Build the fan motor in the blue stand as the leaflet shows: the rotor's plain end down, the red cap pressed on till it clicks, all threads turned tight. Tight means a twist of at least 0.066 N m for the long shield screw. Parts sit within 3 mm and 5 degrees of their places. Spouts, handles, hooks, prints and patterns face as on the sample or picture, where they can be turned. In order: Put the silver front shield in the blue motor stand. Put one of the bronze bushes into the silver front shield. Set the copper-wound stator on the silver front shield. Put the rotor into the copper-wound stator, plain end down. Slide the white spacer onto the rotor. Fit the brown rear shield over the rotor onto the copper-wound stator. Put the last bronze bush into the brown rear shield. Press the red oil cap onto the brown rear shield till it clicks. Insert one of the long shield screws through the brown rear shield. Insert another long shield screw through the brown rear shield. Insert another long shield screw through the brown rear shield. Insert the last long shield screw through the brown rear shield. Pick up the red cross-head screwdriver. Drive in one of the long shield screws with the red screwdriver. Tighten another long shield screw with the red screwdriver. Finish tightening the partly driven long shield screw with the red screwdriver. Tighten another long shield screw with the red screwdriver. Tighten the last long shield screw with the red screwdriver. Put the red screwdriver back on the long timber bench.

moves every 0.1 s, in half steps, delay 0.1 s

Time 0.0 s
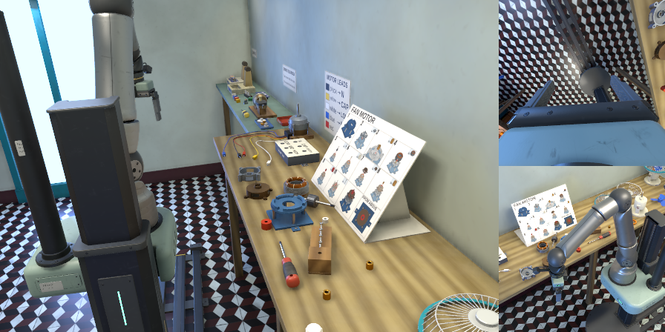C522 R405591582504600502597497475110e422499499

hold
B497500495
B491500484
B482500468
B473499453
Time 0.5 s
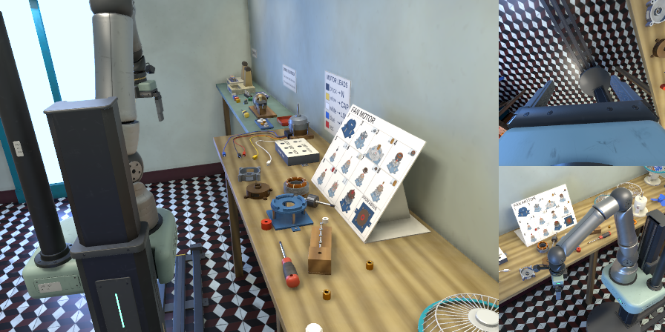C522 R411591579504600502596497471110e424499495

B467497442
B463496435
B461495432
B462492433
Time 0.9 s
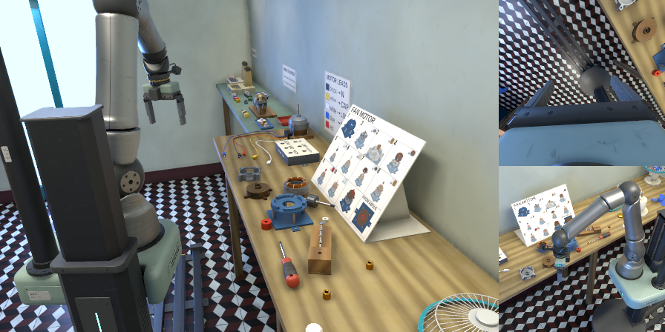C522 R435591562504600501588497453110e432499478

B466490438
B472491447
B479493460
B488495476
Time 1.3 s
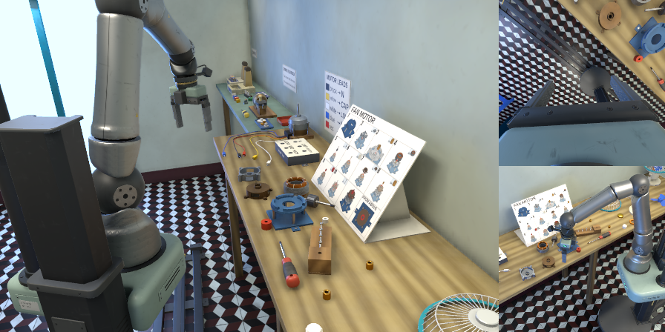C522 R456591545504600501579497439110e439499462

B496498491
hold
hold
hold
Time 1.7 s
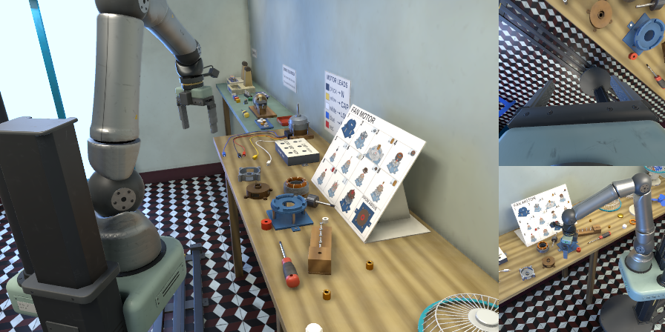C522 R458591543504600501578497438110e439499460

hold
R501502502
R507512512505504497500
R514524525508510494500
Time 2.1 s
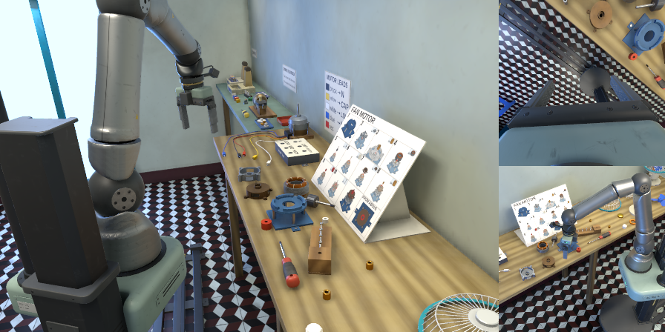C522 R458592544505600502577497437110e440499461

R523536539513516489500
R530548551517520484497
R532554556517522482500
R536556559519522482500
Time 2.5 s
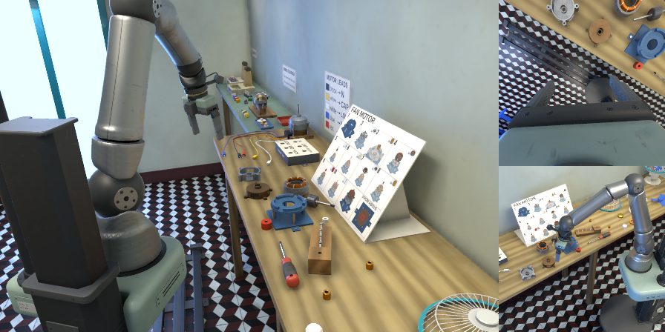C522 R464602554517598511567497426107e446502469

R536556559520522480500
R536556557518524478500
R536554559516524477500
R536554557514522477497
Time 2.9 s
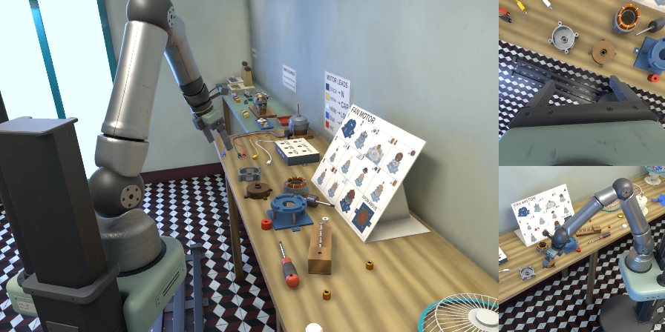C522 R472614567534592519553498415107e448508482

R536554557514522477500
R536554557513524475500
R537552555513524475500
R537552555511524474497
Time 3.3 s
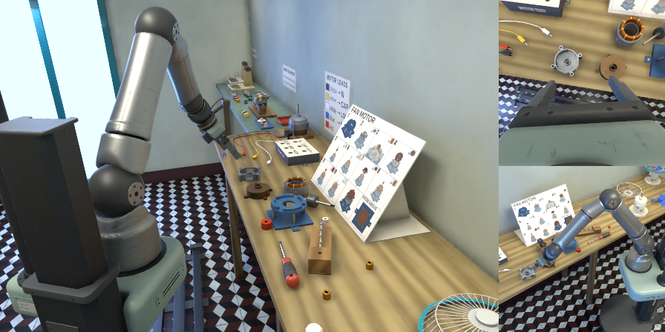C522 R480626580552583520537499407104e445518500

R537552554509524473500
R535552553509522473500
R533544546509520475500
R529536539506518479500
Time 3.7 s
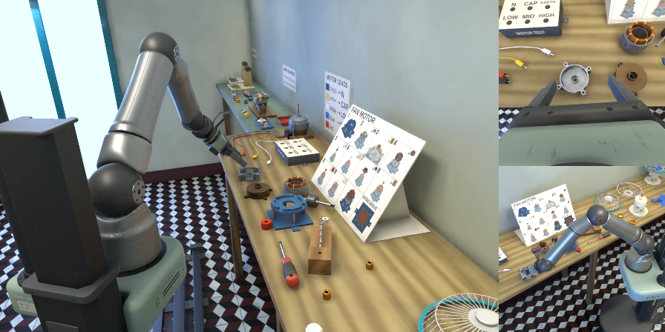C522 R487637591570570515521500402101e441534517

R519526528504514485500
R512518518503508490500
R508510508
R505508503
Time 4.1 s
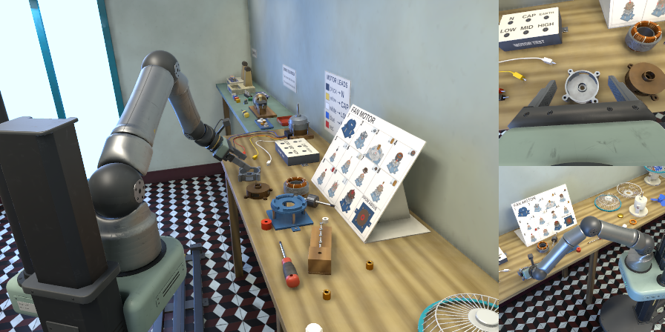C522 R490642595576564511514500401101e439542523

hold
hold
hold
R506512502
R512526503e512520509
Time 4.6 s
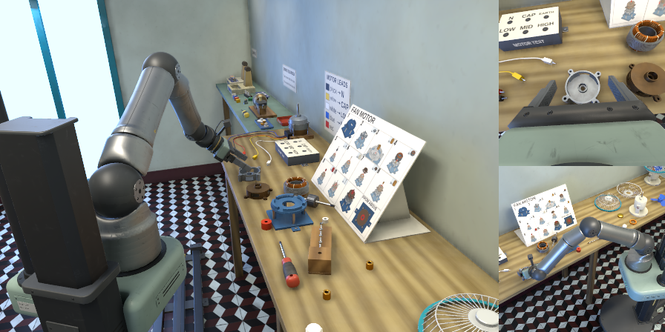C522 R491642596576564511514500401101e439543524

R516532502e513526512
R514530502e510524511
R510524503
R506518502
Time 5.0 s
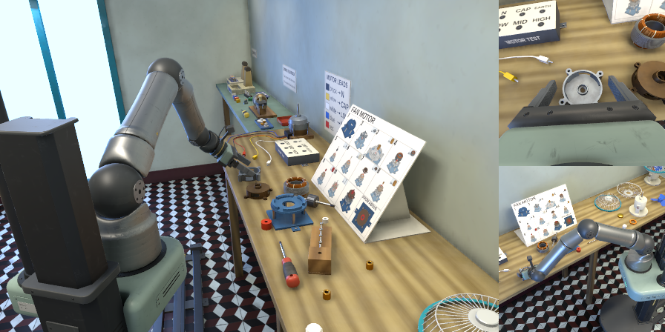C522 R494649596576564511514500401101e442548526

R504510501
hold
hold
R500500500500500500472
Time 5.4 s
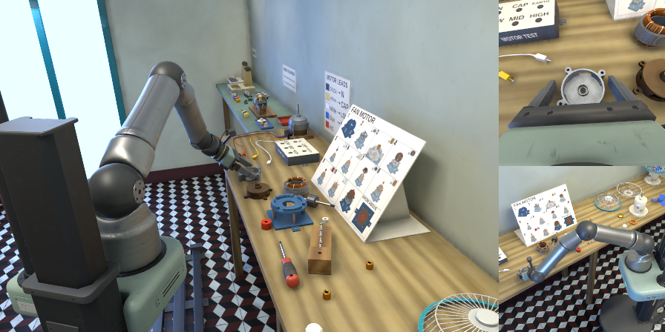C522 R495651596576564511514500401101e442549526

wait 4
R500500500500500500495
hold
R500500500500500500504
hold
R501496498
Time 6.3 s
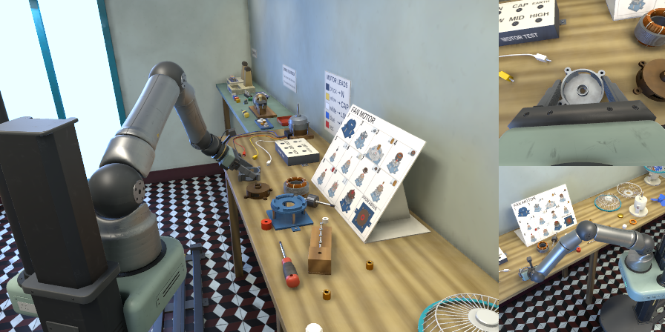C522 R495651597576564511514500401078e442549526

R502482492
R504466485
R512454462500498500500
R523450438500494500500
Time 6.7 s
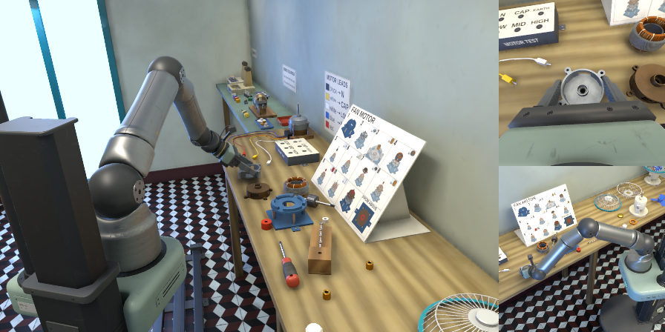C522 R496645592576564512515500401078e442542522

R530458419500494500500
R530474411500494500500
R533484409498492499500
R533484407498492499500
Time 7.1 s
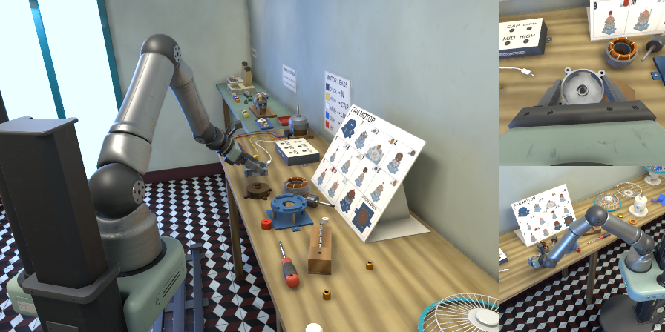C522 R503638573575564516521500402078e443528512

R534484406500492500500e514452450
R532484405500492500500
R534486406500494500500
R533486407500494500500
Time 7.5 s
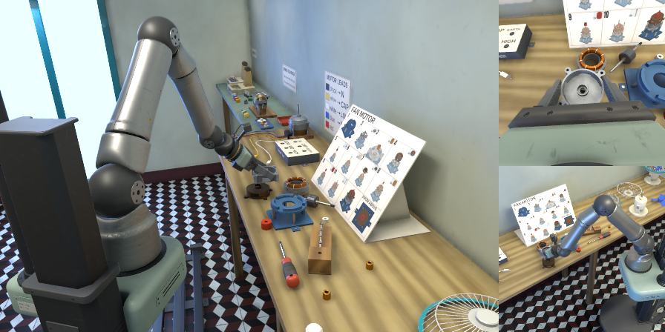C522 R510634553574564521527500404078e446518501

R533484407500492500500
R531484407500492500500
R531488407500492500500
R532492411498492499500
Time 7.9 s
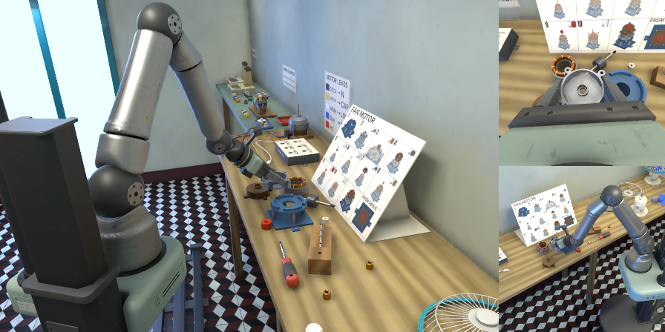C522 R517631532572564525533501405078e451511488

R530500421498494499500
R524508434500496500500
R517514453500496500500
R510512472500496500500
